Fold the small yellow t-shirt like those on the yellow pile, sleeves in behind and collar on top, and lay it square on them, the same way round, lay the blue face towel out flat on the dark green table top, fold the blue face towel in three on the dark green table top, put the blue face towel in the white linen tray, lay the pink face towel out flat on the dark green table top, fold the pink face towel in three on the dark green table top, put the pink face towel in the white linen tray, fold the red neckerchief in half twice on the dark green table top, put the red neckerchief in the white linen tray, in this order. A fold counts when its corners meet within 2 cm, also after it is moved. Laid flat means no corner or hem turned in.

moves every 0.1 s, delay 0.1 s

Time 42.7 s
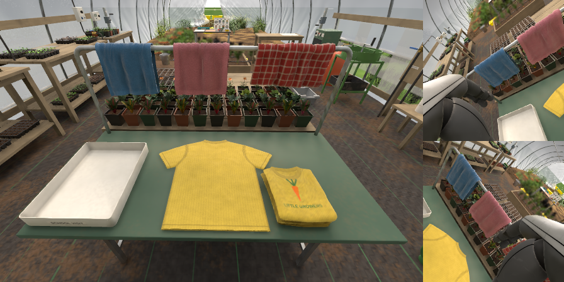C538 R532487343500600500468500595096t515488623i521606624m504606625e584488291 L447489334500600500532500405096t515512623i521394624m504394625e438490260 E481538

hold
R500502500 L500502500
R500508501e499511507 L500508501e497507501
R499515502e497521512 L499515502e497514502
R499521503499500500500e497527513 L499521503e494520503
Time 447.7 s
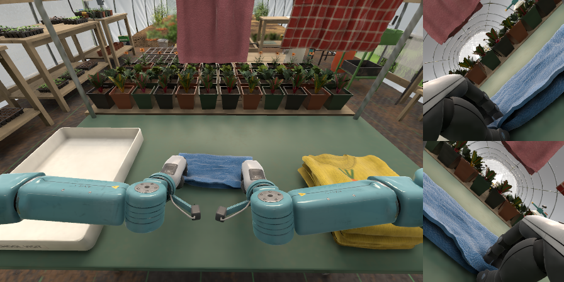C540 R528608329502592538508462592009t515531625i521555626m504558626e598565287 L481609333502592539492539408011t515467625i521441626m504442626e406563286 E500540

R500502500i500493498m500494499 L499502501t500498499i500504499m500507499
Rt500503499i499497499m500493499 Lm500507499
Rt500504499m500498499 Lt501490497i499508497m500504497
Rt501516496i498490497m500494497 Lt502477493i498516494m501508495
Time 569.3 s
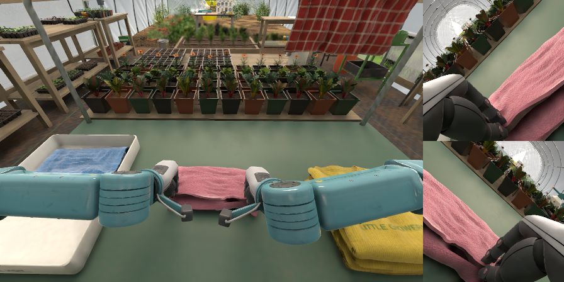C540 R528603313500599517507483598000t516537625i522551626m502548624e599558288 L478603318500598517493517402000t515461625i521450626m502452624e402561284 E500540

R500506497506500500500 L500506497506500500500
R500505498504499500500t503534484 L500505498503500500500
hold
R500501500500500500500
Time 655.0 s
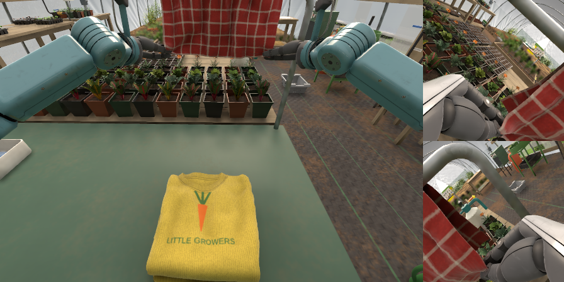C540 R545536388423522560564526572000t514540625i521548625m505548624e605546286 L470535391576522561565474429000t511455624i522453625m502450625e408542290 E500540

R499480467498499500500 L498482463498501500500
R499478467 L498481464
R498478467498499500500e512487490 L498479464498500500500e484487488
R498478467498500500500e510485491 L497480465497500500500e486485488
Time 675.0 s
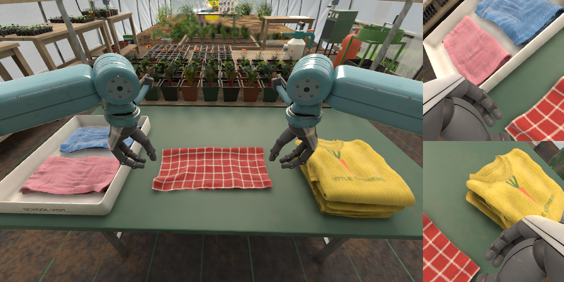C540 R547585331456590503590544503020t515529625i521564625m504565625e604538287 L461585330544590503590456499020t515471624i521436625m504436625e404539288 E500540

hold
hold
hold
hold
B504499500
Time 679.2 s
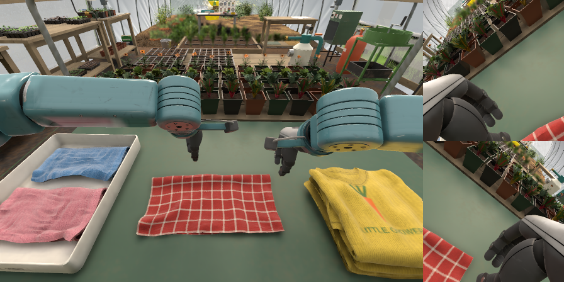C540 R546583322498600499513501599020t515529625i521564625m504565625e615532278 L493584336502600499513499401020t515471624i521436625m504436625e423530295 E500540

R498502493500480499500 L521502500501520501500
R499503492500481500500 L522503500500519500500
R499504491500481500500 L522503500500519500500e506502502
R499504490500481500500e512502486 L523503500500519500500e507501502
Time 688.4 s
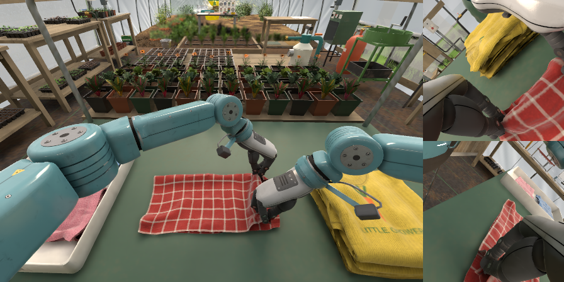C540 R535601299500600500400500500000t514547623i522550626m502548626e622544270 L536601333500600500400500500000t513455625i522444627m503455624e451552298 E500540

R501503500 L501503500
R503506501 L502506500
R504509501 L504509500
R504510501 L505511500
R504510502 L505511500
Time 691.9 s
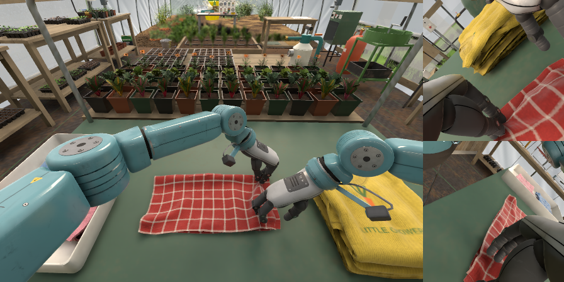C540 R540603301500600501400500500040t515519624i521574625m504574625e625545267 L539608333500600500400500500000t513455625i522444627m503455624e456556297 E500540

R495500500
R498500500
R499500500
hold
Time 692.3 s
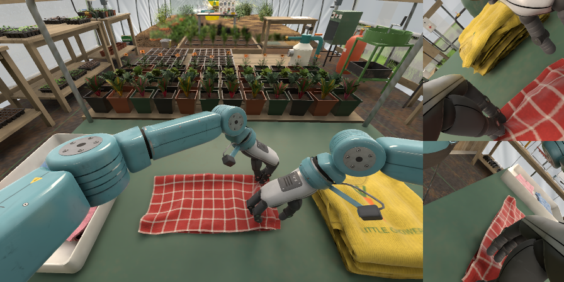C540 R538603301500600500400500500040t515519624i521574625m504574625e624545269 L539608333500600500400500500000t513455625i522444627m503455624e456556297 E500540

hold
R500503500
R501505499
R502508499499499501500
R503509500499499502500
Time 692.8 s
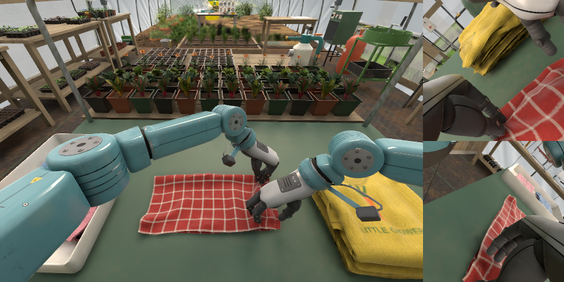C540 R538604301500600501400500500040t515519624i521574625m504574625e624545269 L539608333500600500400500500000t513455625i522444627m503455624e456556297 E500540

R504509500
R505507500500500501500
R504505500500500501500
R503504500
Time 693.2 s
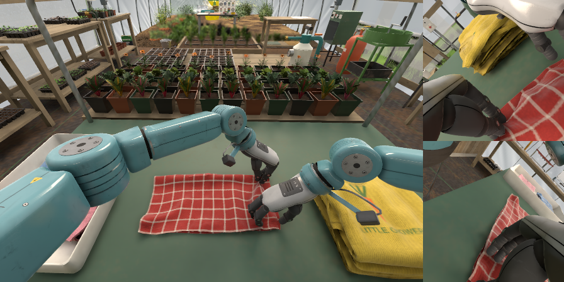C540 R539608300498600500400498500040t515519624i521574625m504574625e625548267 L539608333500600500400500500000t513455625i522444627m503455624e456556297 E500540

hold
hold
hold
R500501500
R500503500
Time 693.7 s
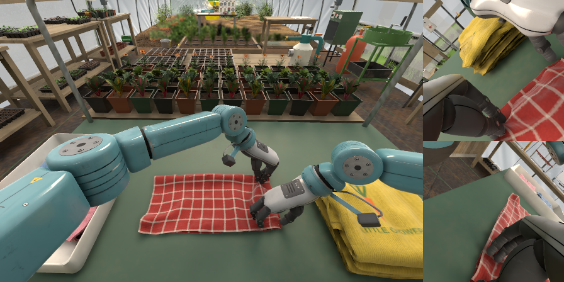C540 R540609300497600500400497500040t515519624i521574625m504574625e625548267 L539608333500600500400500500000t513455625i522444627m503455624e456556297 E500540

R500505500
R500505500
R500504500
R500503501
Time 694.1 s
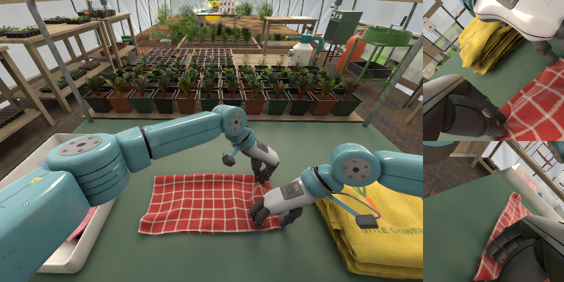C540 R540610300497600499400497500040t515519624i521574625m504574625e625549267 L539608333500600500400500500000t513455625i522444627m503455624e456556297 E500540

hold
R500502500500500501500
hold
Rt499500501
hold
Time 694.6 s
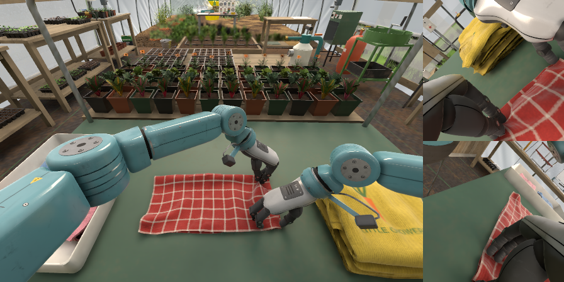C540 R540610301497600500400497500040t515519624i521574625m504574625e625549267 L539608333500600500400500500000t513455625i522444627m503455624e456556297 E500540

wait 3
R499502500500500500500t500506500i500496500m500495500
R498502500500500499500
R497502500500500498500i500496500m500495500
R496502500t500507499i500496500m500495500
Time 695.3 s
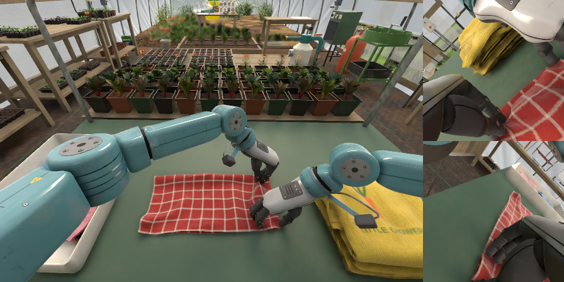C540 R540610301498600500400498500035t516521625i521571625m504571625e625549267 L539608333500600500400500500000t513455625i522444627m503455624e456556297 E500540

R496502500t500507499i500496500m500495500
R497502499i500496500m500495500
R497502499t500504500i500496500m500495500
R497502500t500503500i500496500m500495500
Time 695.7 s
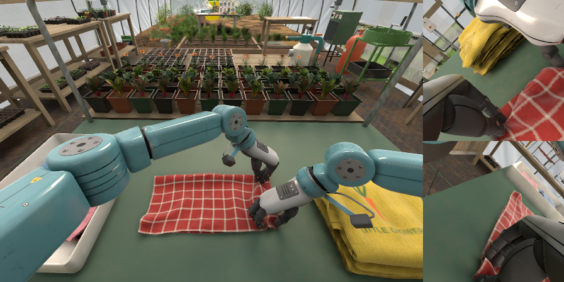C540 R539610301499600500400499500022t516528624i521566625m504565625e624549269 L539608333500600500400500500000t513455625i522444627m503455624e456556297 E500540

R497502500t499504500i500497500m500495500
R496502500t499505500i500497500m500495500
R496502500i500497500m500495500
R496502500t500505500i500497501m500495500
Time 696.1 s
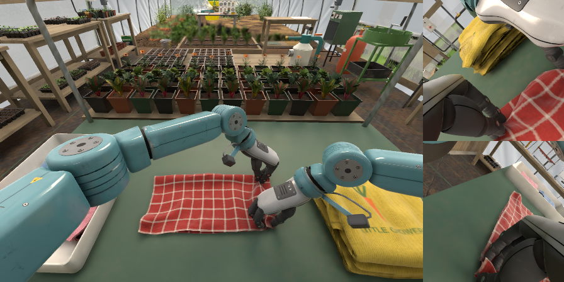C540 R537610301499600500400499500014t515530625i521561625m504559625e623549270 L539608333500600500400500500000t513455625i522444627m503455624e456556297 E500540

R497503500t500506500i500497501m500495500
R497502500t500507499i500496500m500495500
R496502499t500508499i500495500m500495500
R496502500t500507499i500495500m500495500
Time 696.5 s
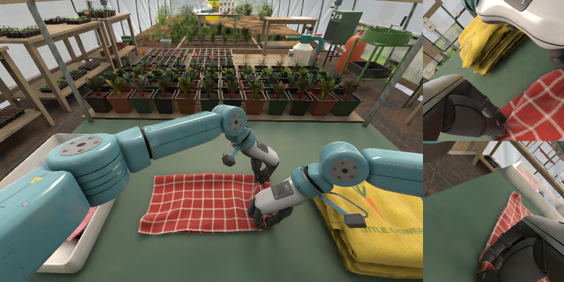C540 R536610301499600500400499500005t515534625i521556625m504553625e622549271 L539608333500600500400500500000t513455625i522444627m503455624e456556297 E500540

R497502500t500507500i500495500m500495500
Rt500502499i500494499
Ri500494499
Rt501518494i499491497m500494497
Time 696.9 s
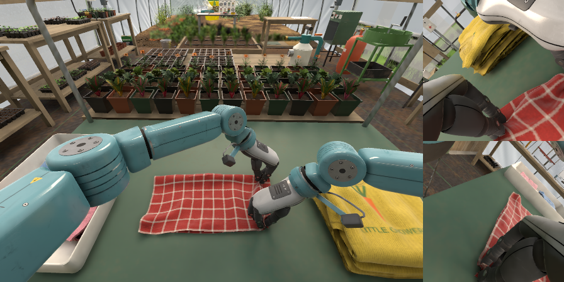C540 R535610301499600500400499500001t515535626i521552626m504549626e622549271 L539608333500600500400500500000t513455625i522444627m503455624e456556297 E500540

Rt503531489i498485493m501491495
Rt505540482i497480489m501488493
hold
Rt505539482
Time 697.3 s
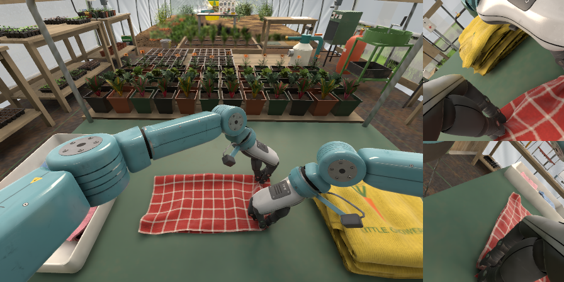C540 R535610301499600500400499500000t515535626i522548625m505549626e621549271 L539608333500600500400500500000t513455625i522444627m503455624e456556297 E500540

hold
hold
hold
R499498498 L499496500
R498494498 L497491500
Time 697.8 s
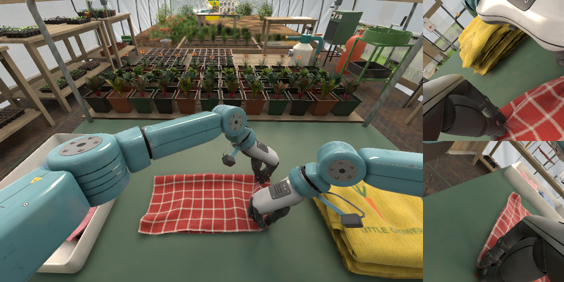C540 R535610301499600500400499500000t515536626i522549625m506549626e622549271 L539608333500600500400500500000t513455625i522444627m503455624e456556297 E500540

R496488499500500499500 L495487500
R494484500 L493484500
R493482500 L491483500e488488503
R491483500 L491484500
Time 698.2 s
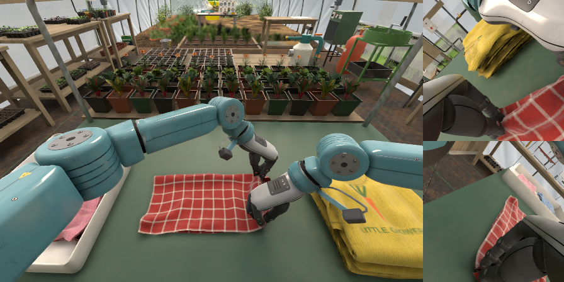C540 R533605300500600500400500500000t515536626i522549625m506549626e621547272 L536602333500600500400500500000t513455625i522444627m503455624e453554297 E500540

R490484500 L490484500
R489485499 L489484500500500499500
R489486500500500499500 L488486500500500498500
R489487500500500498500 L487487500
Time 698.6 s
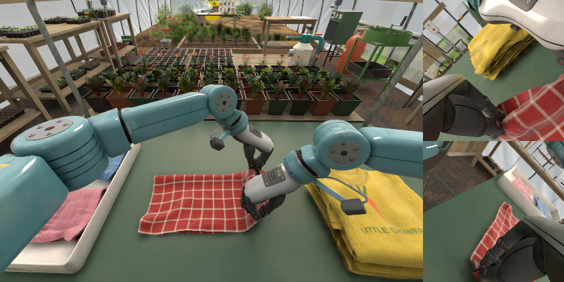C540 R529598300500600500400500500000t515536626i522549625m506549626e619544275 L532595333501600500400501500000t513455625i522444627m503455624e447549298 E500540

R489489500500500498500 L487488500500500499500
R489490499 L488489499500500499500
R492492499500500499500 L490491499500500499500
R494494500 L493494500500500499500
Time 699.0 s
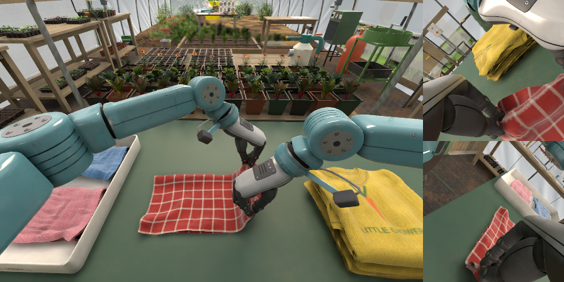C540 R524593300503600500400503500000t515536626i522549625m506549626e615541279 L527590332503600500400503500000t513455625i522444627m503455624e441548299 E500540

hold
L499500500
hold
hold
R495497500500500499500 L495497500500500499500
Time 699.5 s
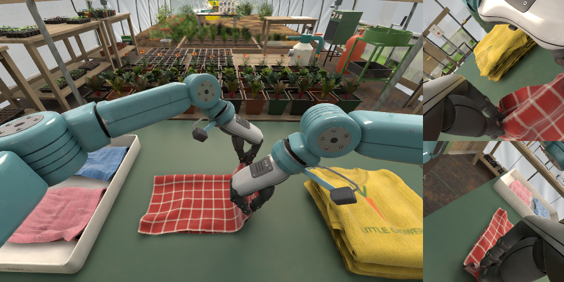C540 R523592300503600500400503500000t515536626i522549625m506549626e613540280 L525589332503600500400503500000t513455625i522444627m503455624e439548299 E500540

R491493499500500498500e489490508 L490493500500500498500
R485490499500500496500 L484490500500500497500
R482490500500500495500 L480489500499500497500
R480492500500500495500 L477490499499500497500e475498496
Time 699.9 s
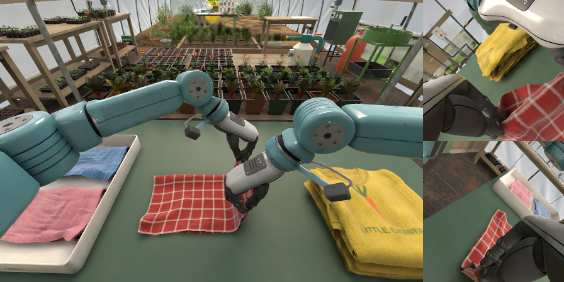C540 R519589300506600500400506500000t515536626i522549625m506550626e609537283 L522586332506600501400506500000t513455625i522444627m503455624e434547298 E500540

R478493499500500495500 L476492499500500496500e474499495
R478495499501500494500 L475494499500500496500
R478496499501499494500 L475496499500500496500
R478498499500500494500 L475497499500500495500
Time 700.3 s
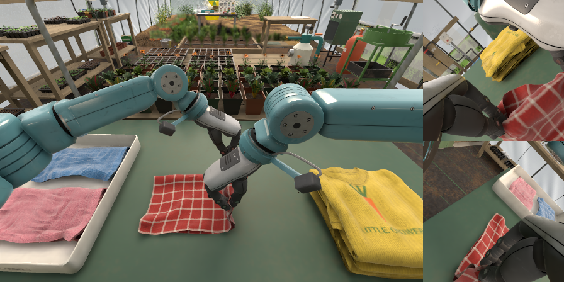C540 R511586299514599500401514500000t515536626i522549625m506550626e598532290 L512583332511599500401511500000t513455625i522444627m503455624e423548296 E500540

R477499499500500494500 L475498499499500495500
R478501499500500493500 L474500499499500496500
R478502499500500493500e466491508 L475503499500500496500
R478505499500500493500e466490506 L476506500500500496500
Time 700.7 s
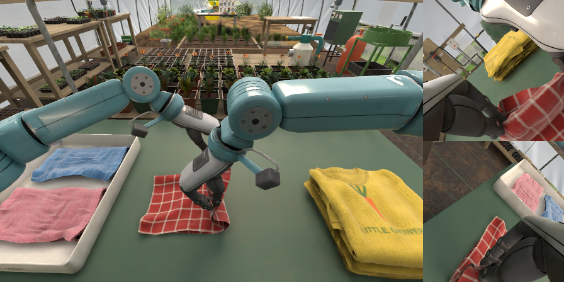C540 R502586299524597500403524500000t515536626i522549625m506549626e585529294 L501582332518598500402518500000t513455625i522444627m503455624e413551292 E500540

R479507498500500493500e465494505 L476508500500500496500
R480508499500500492500 L476509499500500496500
R479509499501500492500 L477510499500500496500
R480510499501500493500 L478512499500500495500
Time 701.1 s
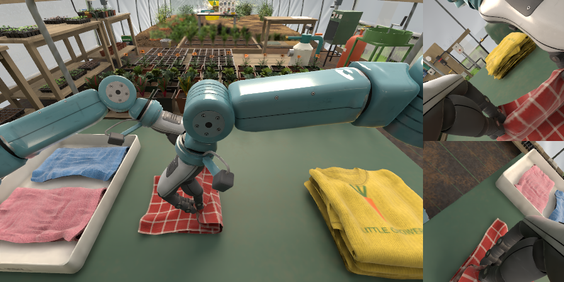C540 R493588298535594500406535500000t515536626i522549625m506550626e570526297 L491585331524597500403524500000t513455625i522444627m503455624e404555287 E500540

R481512499500500494500 L478514500499500496500e485508487
R482513499500500493500 L479515500499500496500
R483514499500500493500e470512499 L481516500500500496500
R484515499500500493500e472519499 L482518499500500496500
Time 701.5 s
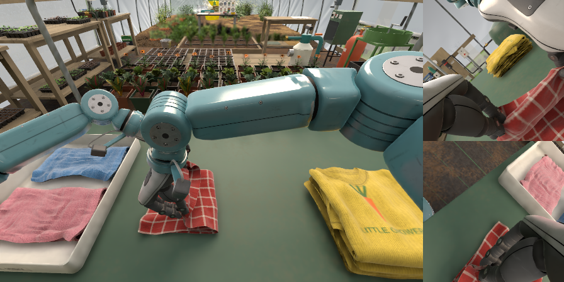C540 R485593298545589500411545500000t515536626i522549625m506550626e555528297 L481590331530595500405530499000t513455625i522444627m503455624e398560281 E500540

R485516499500500494500e474521498 L483519499500500497500
R486516499501499494500e476522497 L485518499500500497500
R488515499501499495500e478520496 L488517500500500497500
R491513499500500496500e484517496 L491515500
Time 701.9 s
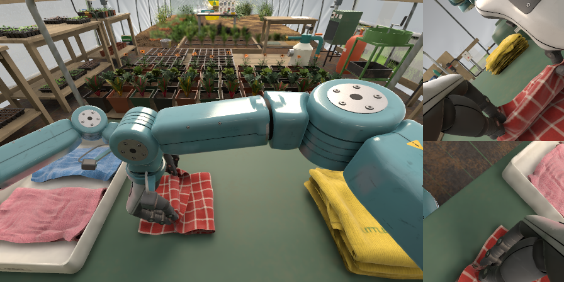C540 R479599298553585500415553500000t515536626i522549625m506550626e544536296 L475598331536593500407536499000t513455625i522444627m503455624e394564276 E500540

R494509499500500497500e489513497 L494510500
L497505500500500500500
R499502500
hold
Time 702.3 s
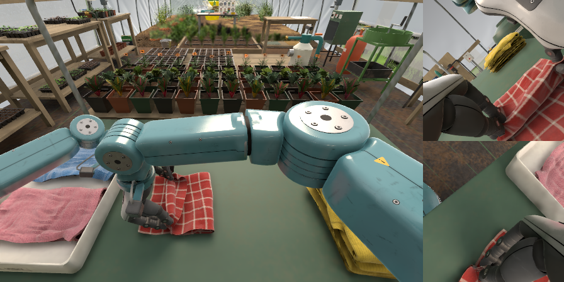C540 R476603297557582500418557499000t514537625i522549625m506550626e539542295 L472602331537593500407537499000t513455625i522444627m503455624e393567274 E500540

hold
hold
R499499501500500499500 L499500500
R497498501e495505498 L498500500
R494499501500501499500e492508497 L496500500
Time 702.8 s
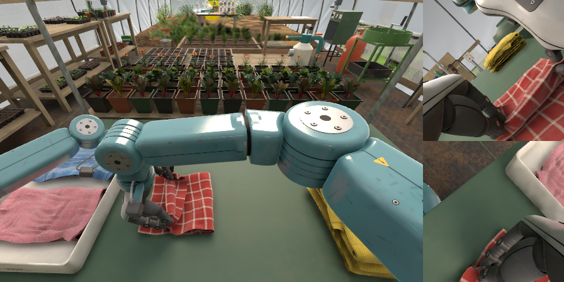C540 R476603298558582501418558499000t514537625i522549625m506550626e538542295 L472602331537593500407537500000t513455625i522444627m503455624e393567274 E500540

R492500500500501499500e490507496 L495501500
R492501500500500498500 L494502500
R493503500500500497500 L495503500
R494505500 L496504501
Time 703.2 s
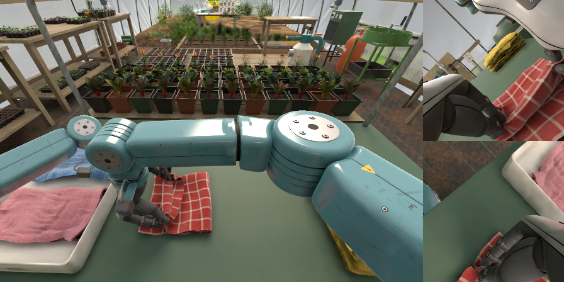C540 R473603298559581500419559500000t514537625i522549625m506550626e535545293 L470603331537593500407537499000t513455625i522444627m503455624e392567274 E500540

R496506500500500498500e492508496 L497505501
R498505500e495510498 L499504500
R498504500e497509498 L500503500
hold
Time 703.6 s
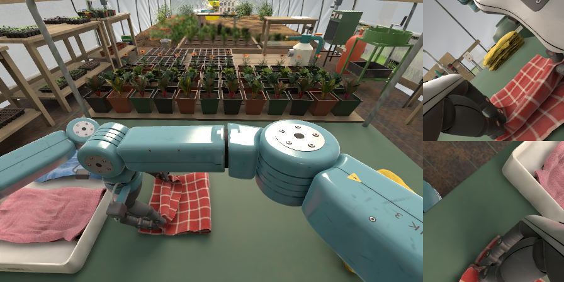C540 R471605298562579500421562500000t514537625i522549625m506550626e531547291 L468605331537593500407537500000t513455625i522444627m503455624e392567273 E500540

hold
L500501500500501499500
hold
L500500500500500500500
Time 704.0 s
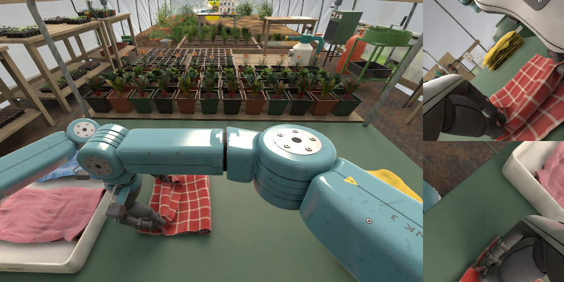C540 R471606298562579500421562500000t514537625i522549625m506550626e531549291 L468605331538593500407538500000t513455625i522444627m503455624e392568273 E500540

hold
hold
hold
L502499500
L504497500
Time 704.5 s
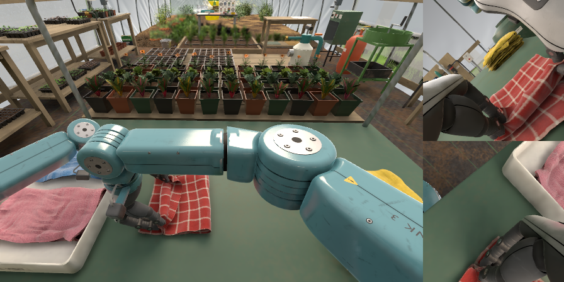C540 R471606298562579500421562500000t514537625i522549625m506550626e531548291 L468605331538593500407538500000t513455625i522444627m503455624e392568273 E500540

L506497500
L508498500
L509500501
L508502501
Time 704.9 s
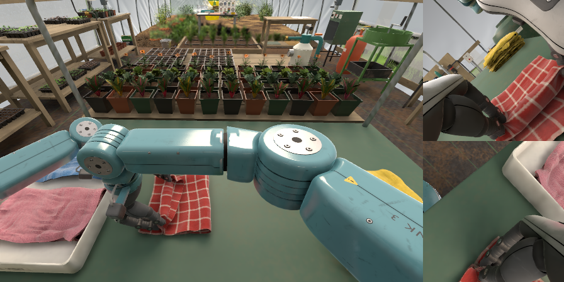C540 R471606298562579500421562500000t514537625i522549625m506550626e531548291 L471604331538593500407538500000t513455625i522444627m503455624e393568274 E500540

L505502500
L504502500
hold
hold
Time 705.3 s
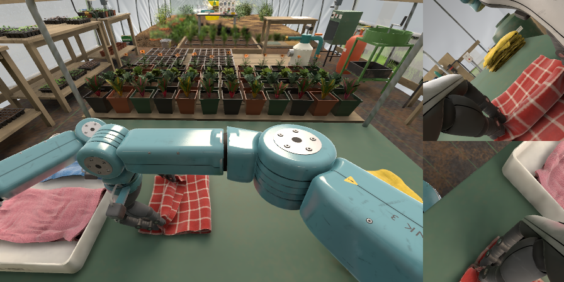C540 R471606298562579500421562500000t514537625i522549625m506550626e531548291 L473605331538593500407538500000t513455625i522444627m503455624e395568275 E500540

hold
R500500500500500504500t504534485i497484492m499489494 L499499500501499502500t505469485i497526488m502505496
R501499501500500510500t502516493i499498497m499502497 L499498500501499504500t503489495i499507497m501494500
R502499501500500514500t501495498i499511499m499514499 L500497500500500507500t502510500i499493499m499481503
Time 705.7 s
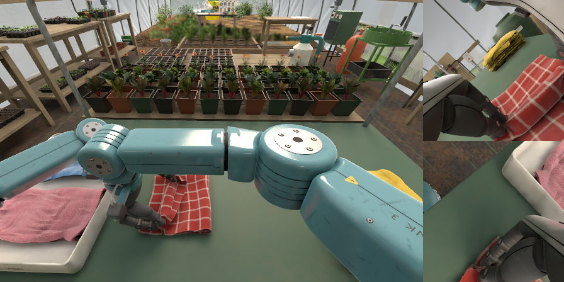C540 R471606298560580500420560500000t514537625i522549625m505550626e532549292 L474605331537593500407537500000t513455625i522444627m503455624e395568275 E500540

R501498501500500515500t501487499i500517501m500517499 L500496500500500509500t502520500i499487499m500476504
R501498500499500516500t501483500i499519500m500516499 L499496500500500510500t502523500i499485498m500481502
R501498500499500516500t500489501i499513501m500509500 L499496500500500511500i500490499m501491499
R501498500500500516500t500496500i499505500 L499496500500500512500t500506499i500497499
